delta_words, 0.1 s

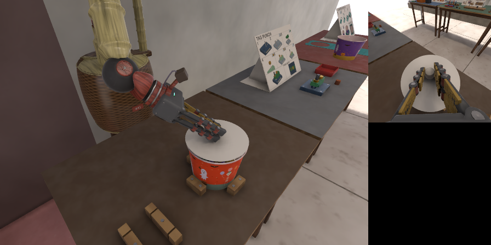R 77 346 438, 81 59 1, 1 1 -100, 26. Camera 528, -1 59 80, 100 2 0

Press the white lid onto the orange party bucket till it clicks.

R down 6 close 26
